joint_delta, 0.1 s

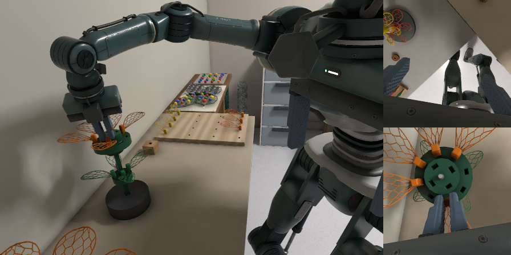R joints 106 14 -111 57 102 -97 -45, 577 -164 246, -5 -27 -96, -99 10 3, 9. L joints -10 133 32 127 134 -77 48, 312 236 345, 0 0 -100, -1 -100 0, 110. Torso joints 435. Base. Camera 512 404 518, -23 -86 -46, -95 30 -9

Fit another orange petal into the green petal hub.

R496501498502498505502497 B500500500
